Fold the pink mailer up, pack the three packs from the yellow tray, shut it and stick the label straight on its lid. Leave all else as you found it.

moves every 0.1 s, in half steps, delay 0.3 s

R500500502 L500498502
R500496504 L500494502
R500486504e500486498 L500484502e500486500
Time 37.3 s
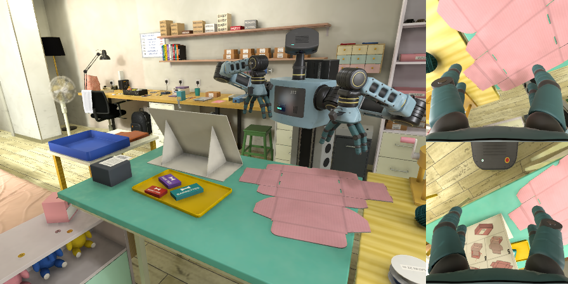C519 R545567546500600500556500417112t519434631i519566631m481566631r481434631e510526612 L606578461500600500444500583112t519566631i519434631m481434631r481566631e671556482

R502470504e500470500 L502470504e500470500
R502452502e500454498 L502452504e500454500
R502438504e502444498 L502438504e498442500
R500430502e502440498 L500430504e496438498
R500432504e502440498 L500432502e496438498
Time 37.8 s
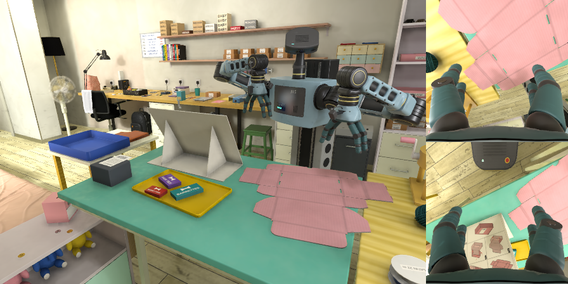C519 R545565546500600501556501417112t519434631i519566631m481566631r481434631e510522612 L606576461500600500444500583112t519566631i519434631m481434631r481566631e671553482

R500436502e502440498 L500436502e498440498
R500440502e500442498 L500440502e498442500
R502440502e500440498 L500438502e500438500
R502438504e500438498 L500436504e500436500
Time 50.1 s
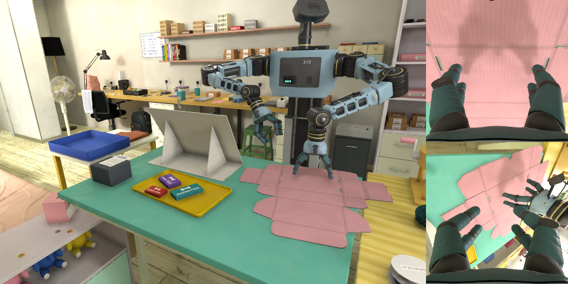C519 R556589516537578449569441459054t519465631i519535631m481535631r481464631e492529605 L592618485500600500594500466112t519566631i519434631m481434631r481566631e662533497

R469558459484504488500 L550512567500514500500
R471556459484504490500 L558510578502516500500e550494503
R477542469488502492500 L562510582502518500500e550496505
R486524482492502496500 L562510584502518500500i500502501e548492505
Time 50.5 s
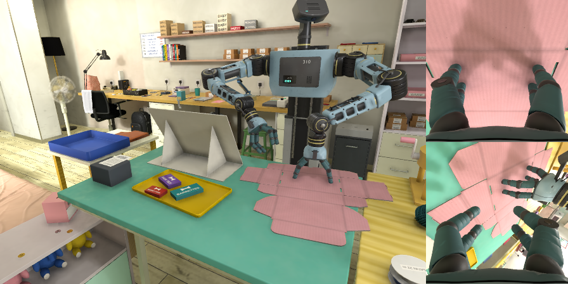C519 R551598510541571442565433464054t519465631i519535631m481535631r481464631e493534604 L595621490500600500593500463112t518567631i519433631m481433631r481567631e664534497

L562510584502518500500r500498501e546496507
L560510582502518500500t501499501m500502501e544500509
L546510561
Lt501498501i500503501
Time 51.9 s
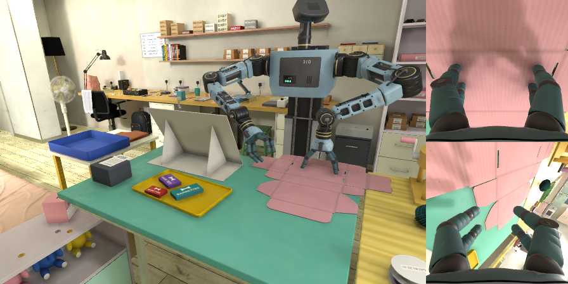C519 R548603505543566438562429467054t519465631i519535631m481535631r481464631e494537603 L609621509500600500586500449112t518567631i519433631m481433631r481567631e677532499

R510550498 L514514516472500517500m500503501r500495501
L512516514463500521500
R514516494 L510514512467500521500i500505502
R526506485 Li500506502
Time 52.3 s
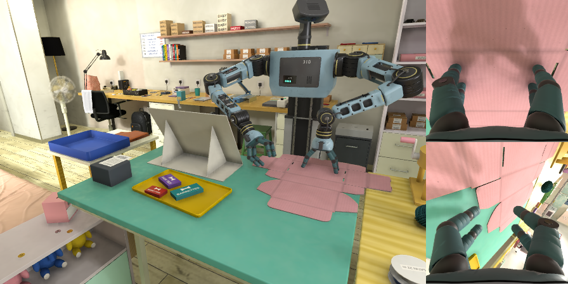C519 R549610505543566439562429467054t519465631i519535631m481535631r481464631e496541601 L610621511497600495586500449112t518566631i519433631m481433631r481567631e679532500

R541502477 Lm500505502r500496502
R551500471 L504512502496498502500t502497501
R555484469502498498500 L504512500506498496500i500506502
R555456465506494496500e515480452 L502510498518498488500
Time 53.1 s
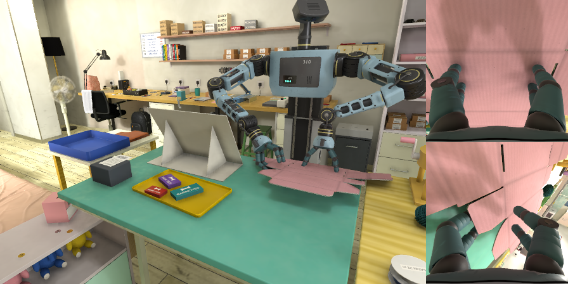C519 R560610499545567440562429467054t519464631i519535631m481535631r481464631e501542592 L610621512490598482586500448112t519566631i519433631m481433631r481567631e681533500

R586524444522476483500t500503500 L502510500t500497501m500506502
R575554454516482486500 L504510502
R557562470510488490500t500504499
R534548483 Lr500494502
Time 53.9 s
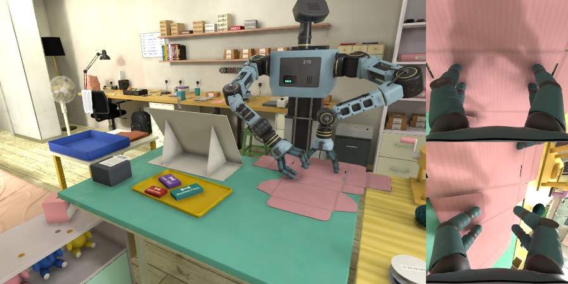C519 R579613486564568463559427466051t519467630i519535631m481535631r481467630e522551574 L610621511500600499586500449112t519566631i519434631m481434631r481566631e678532499

R476394565t500499500 Lm500506503
R473428599
R473464627
R474488643
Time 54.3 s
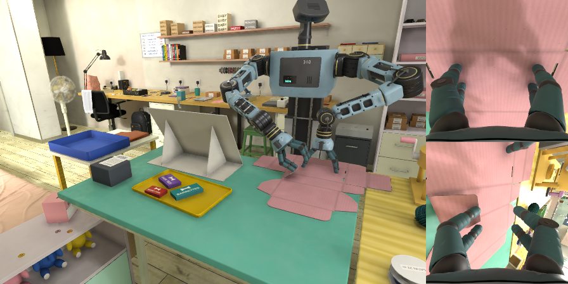C519 R578600488563568463559427466053t519465631i519535631m481535631r481465631e512541578 L610621511500600500586500449112t519566631i519434631m481434631r481567631e678532499

R480506650e431480608
R488516652 L504512502502500498500t499497502i500505502
R498530650 Lr500493502
R508540648
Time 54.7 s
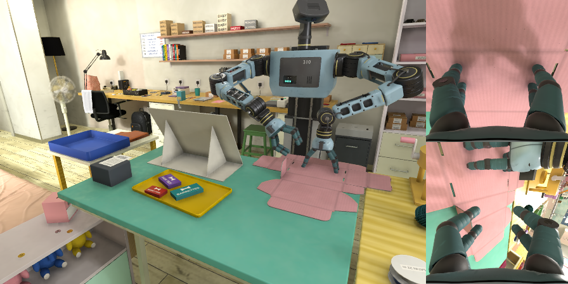C519 R574593506563568462559427466054t519465631i519535631m481535631r481465631e499537592 L610621511499600500586500449112t519566631i519434632m481434632r481567631e678532499

R516550644502498500500 Lm500505502
R522556643 Lm500505502
R526562637 Lt499498500i500505501m500505501r500493502
R528572629
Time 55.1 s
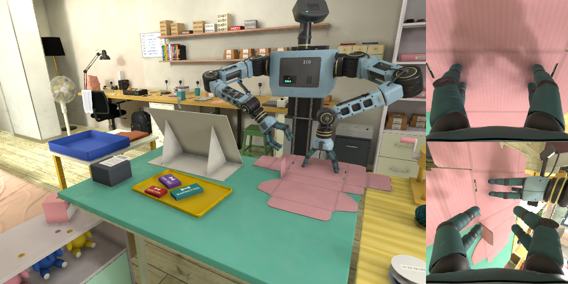C519 R573598529563568462559427466054t519465631i519535631m481535631r481465631e493536608 L610621511500600500586500449112t519566632i519434632m481434632r481566631e678532499

R533582599
R538594559
R550584517 L504510502
R562560484 Li500504502
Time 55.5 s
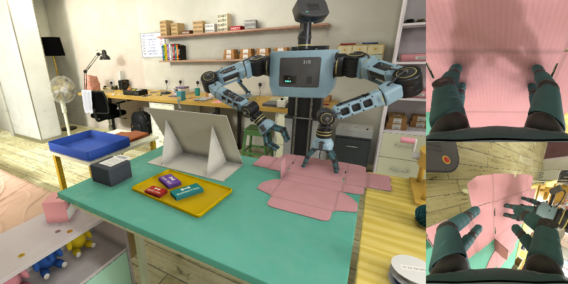C519 R576608549563568463559427466054t519465631i519535631m481535631r481465631e492540620 L610621511500600500586500449112t518566631i519434631m481434631r481566631e678532499

R561514472
R547464475
R537430481
R539416479e501492474 Lm500506502
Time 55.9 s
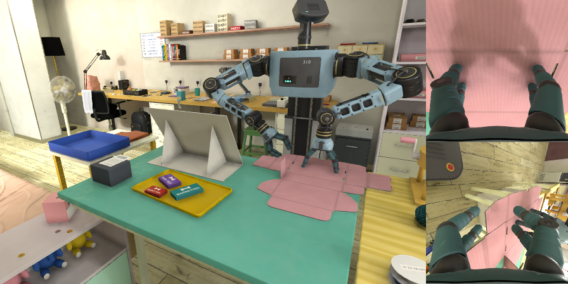C519 R582619553563568463559427466054t519465631i519535631m481535631r481465631e495548618 L610621511500600500586500449112t518566631i519434631m481434631r481566631e678532499

R553422471r500502500e509502456
R569438460
R579464454 Lt500497501r500493503
R585490450r500502500
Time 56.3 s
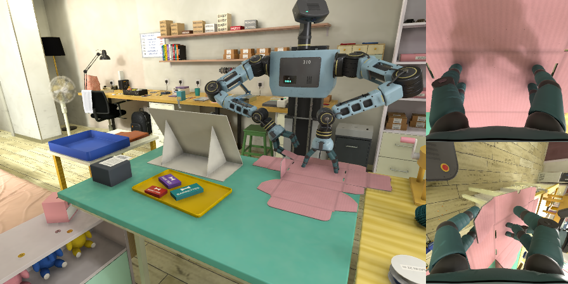C519 R589612550563568463559427465054t519465631i519535631m481535631r481463631e497551614 L610621511500600500586500449112t518566631i519434631m481434631r481566631e678532499

R581520454r500502500
R573548460r500503500 Lt500498501
R555554469t500501500r500502500
R534540483
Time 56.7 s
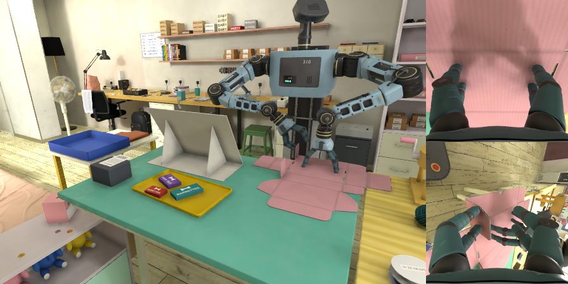C519 R601605542563569464559427466055t519464631i519535631m481535631r481464631e504556601 L610621511500600500586500449112t519566631i519434631m481434631r481566631e677532499

hold
hold
Rr500499500 Lm500505503
R500502500
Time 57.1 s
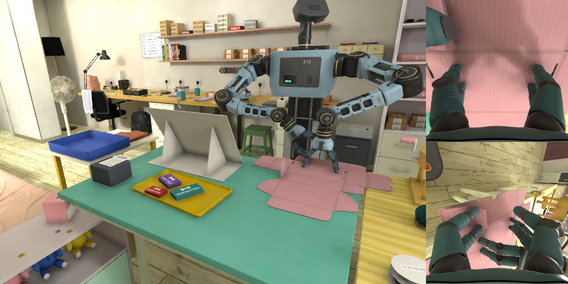C519 R609612538563568464559427466054t519465631i519535631m481535631r481466631e510561597 L610621511500600500586500449112t519566631i519434631m481434631r481566631e677532499

hold
R496476502
R492432506 Li500504501m500506502r500493502
R476396511r500498500
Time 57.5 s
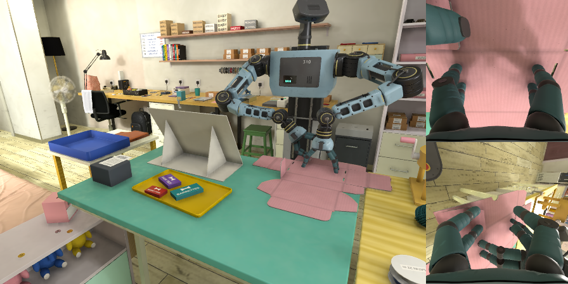C519 R610613538563568463559427466054t519465631i519535631m481535631r481466631e511562597 L610621511500600500586500449112t519566631i519434631m481434631r481566631e678532499

R451384519
R419404528r500499500
R389438535e420414578
R369468538
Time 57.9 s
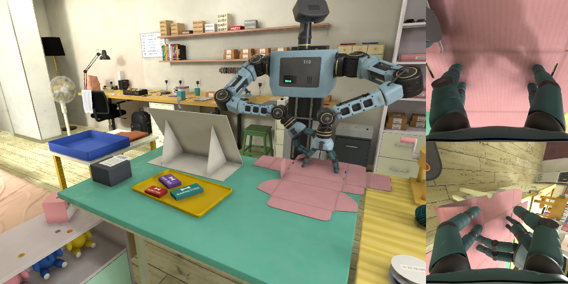C519 R608603538563568463559427466054t519465631i519535631m481535631r481465631e507557598 L610621511500600500586500449112t519566631i519434631m481434631r481566631e678532499

R357488540 Lt499499501
R351496542
R349502542 Lr500493503
R353516542
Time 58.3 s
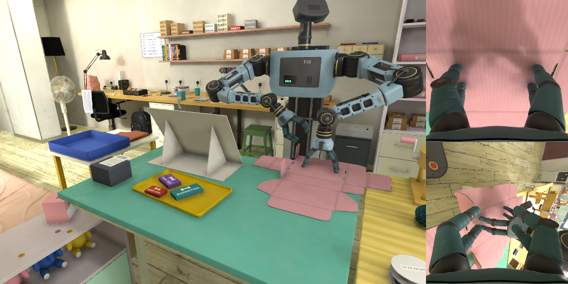C519 R591593543563568463559427466054t519465631i519535631m481535631r481464631e495544611 L610621511500600500586500449112t519566631i519434631m481434631r481566631e678532499

R363538542 Li500504502
R383568539 Lt500498500m500506501
R411602534
R445622523
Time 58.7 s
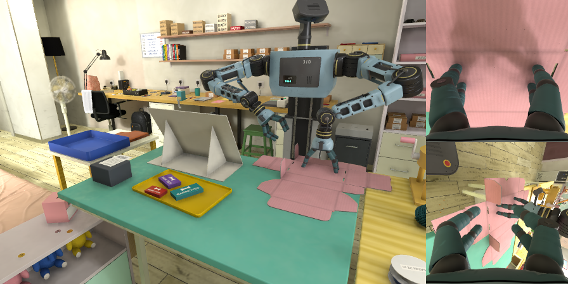C519 R569594550563568463559427466054t519465631i519535631m481535631r481464631e491534631 L610621511500600500586500449112t518566631i519434631m481434631r481566631e678532499

R480630509e507544472
R514610490
R545574475 Li500503501
R553516469 Lm500505502
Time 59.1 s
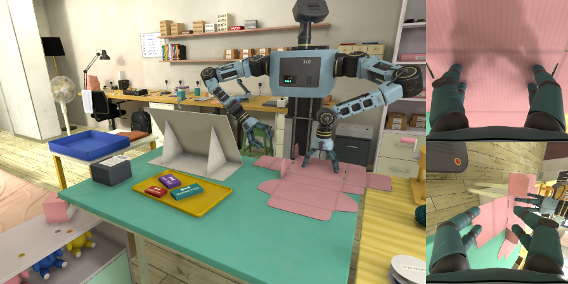C519 R555609555564567463558426466054t519465631i519535631m481535631r481464631e492536635 L610621511500600500586500449112t518566631i519434631m481435631r481566631e677532499

R545454475 Lt500498501
R532408483
R530382483r500501500
R539376479498500498500
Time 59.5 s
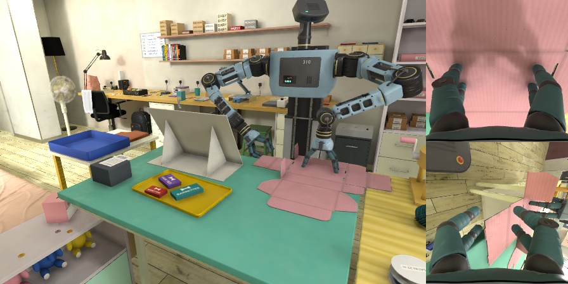C519 R561619551564568463559427466054t519465631i519535631m481535631r481464631e493541627 L610621511500600500586500449112t519566631i519434631m481434631r481566631e677532499

R551380471496500494500
R563388466492500488500e495482470 Lm500505503r500492502
R573398460489500480500r500503500e497492460
R583412452485500474500e503506446
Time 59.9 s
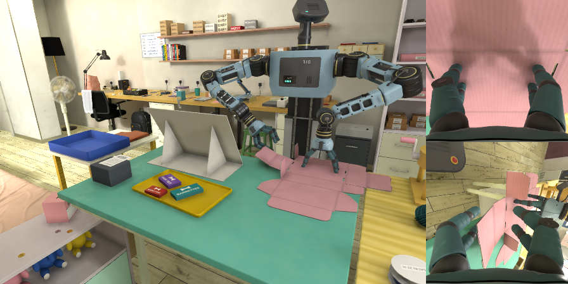C519 R564605549563568463559427466054t519465631i519535631m481535631r481463631e491537628 L610621511500600500586500449112t519566631i519434631m481434631r481566631e677532499

R593428449483500470500e510520434
R602448441481500467500r500504500
R610468439481500467500
R597482447483500474500
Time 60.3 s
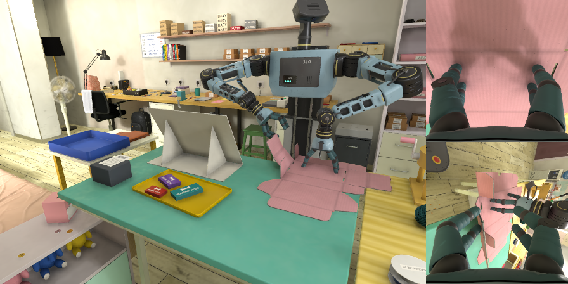C519 R576587542569559459551419470054t519465631i519535631m481535631r481463631e491536620 L610621511500600500586500449112t519566631i519434631m481434631r481566631e678532499

R567492466488500482500
Rr500503500 Lm500506502r500493503
Lr500494503
Lm500506501
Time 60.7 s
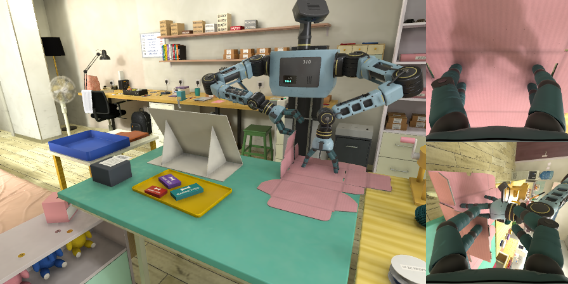C519 R592581533578544455538410478054t519465631i519535631m481535631r481465631e495543608 L610621511500600500586500449112t519566631i519434631m481434632r481566631e678532499

Rr500501500
hold
Rr500500499
Lm500505502
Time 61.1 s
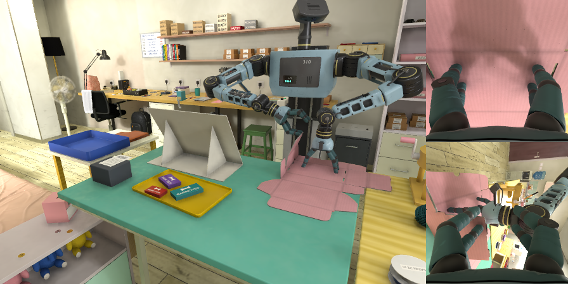C519 R594581532579541454535409479054t519465631i519535631m481535631r481466631e496544607 L610621511500600500586500449112t519566631i519434631m481434631r481566631e678532499

Rr500499500 Lr500493502
hold
R502502498
Rr500498500
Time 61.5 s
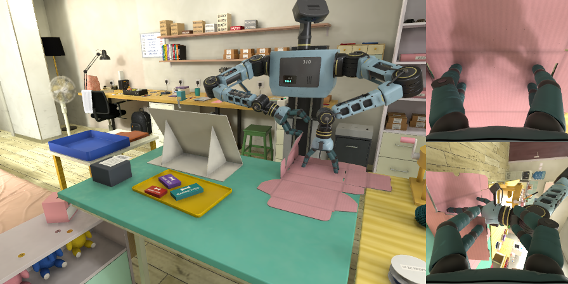C519 R595581532579541454535409479054t519465631i519535631m481535631r481466631e496544607 L610621511500600500586500449112t519566631i519434631m481434631r481566631e677532499

hold
Rr500498500
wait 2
R490478514504500506500
R475456525506500512500r500498501
R463436535510500516500
R455432539510500518500
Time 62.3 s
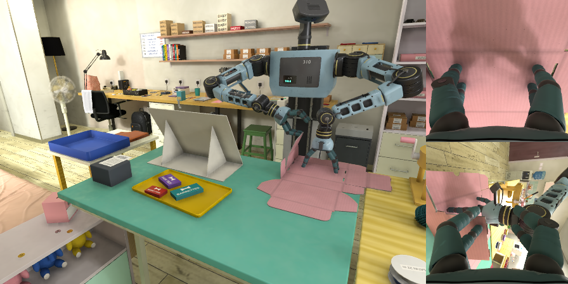C519 R594581532579541454535409479054t519465631i519535631m481535631r481465631e495544607 L610621511500600500586500449112t519566631i519434631m481434631r481566631e677532499

R447442537511498522500r500501500 Lr500494502
R439458530511496526500 L500510504
R431478522511494528500r500502500 L482510514
R428494516511492530500 L461510527m500505502
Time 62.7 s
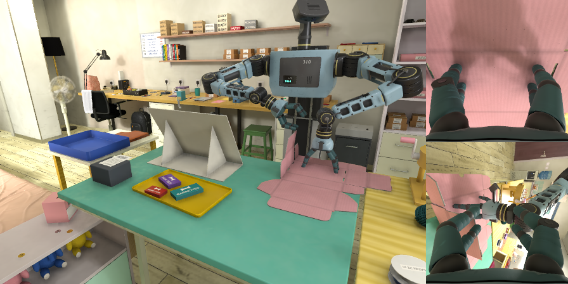C519 R589573536575549456542413475054t519465631i519535631m481535631r481463632e491536613 L610621511500600500586500449112t519566631i519434631m481434631r481566631e677532499

R424504512509492530500 L441510536i500502501m500504502e434518490
R422508512509492530500 L431510542e422516490
R420508512509492530500 L427510544t499496502i500501501m500503502r500492503
R422508512511492532500 L427510544
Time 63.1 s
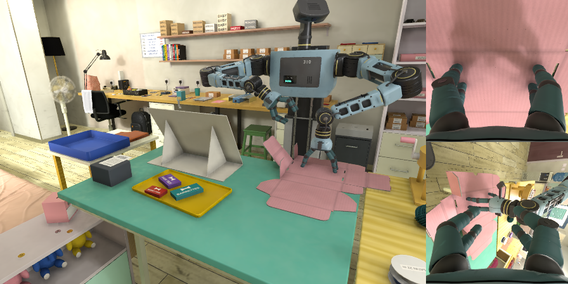C519 R578569540568562461556422472054t519465631i519535631m481535631r481464632e490529619 L607621513500600500586500449112t519567631i519435631m481435631r481567630e673533498

R422508510511492532500 L427510544
R424510510511492532500e498478508 L427510544i500501500m500503501
R424510510509492532500e498480510 L427512546i500501500m500502501r500492503
R426510508509492530500e498480506 L431512544t500495501i500499500
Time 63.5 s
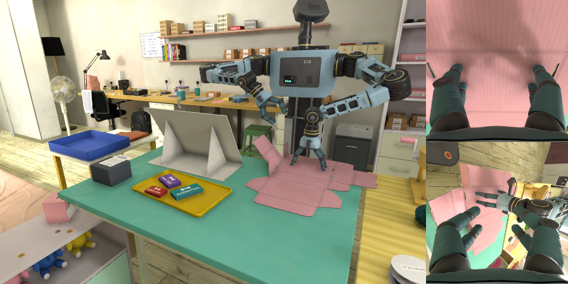C519 R566571542558574467569433471054t519465631i519535631m481535631r481465632e489526622 L596621519500600500586500449112t518567631i519435632m481435632r481567631e661535497

R446508507507494522500 L447510535
hold
L486510512500502500500t500496502m500502501
R498500502
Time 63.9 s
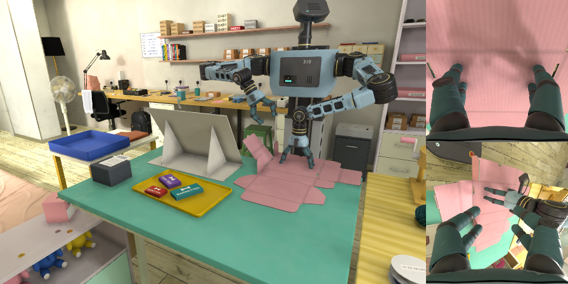C519 R554573543546584473580447472054t519465631i519535631m481535631r481465632e489523623 L586621525500600500586500449112t518566631i519435632m481435632r481566631e650538498

Li500500499m500502500
hold
L500512502
hold
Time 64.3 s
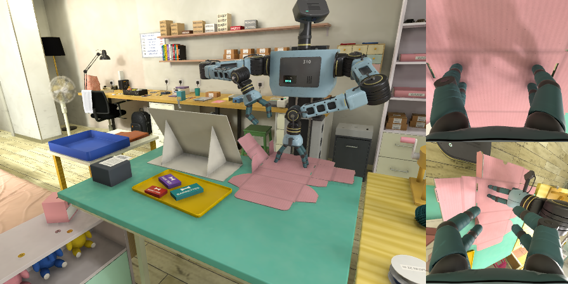C519 R551573543543586475582450471054t519465631i519535631m481535631r481465632e489523623 L583621527500600500586500449112t518566631i519434632m481435632r481566631e648538499

hold
R500500500 Li500499500
Lt501496501m500501500
hold
hold
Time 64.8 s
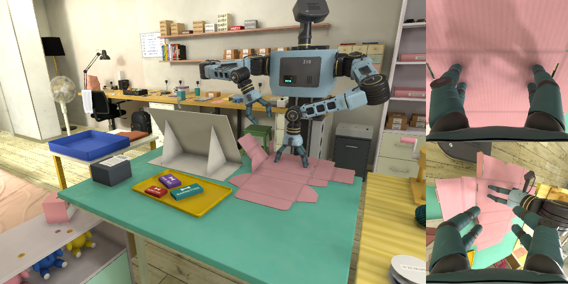C519 R551573544543587475582451471054t519465631i519535631m481535631r481465632e489523623 L583621526500600500586500449112t519566631i519434631m481434631r481566631e648538499

L500470502t500487500i500512500m500513500r500486500
L504434496502500502500t500488500r500487500
L515410472506500510500t500489499i500512500m500513500
R508500500500500502500 L529408447512500518500t500490499i500511499m500511499r500490499
R538514483504496512500 L544430419517500528500t500488500i500511500m500512500r500489500
R575530464509492522500 L553452399521500535500t500487500i500512500m500512500r500489500
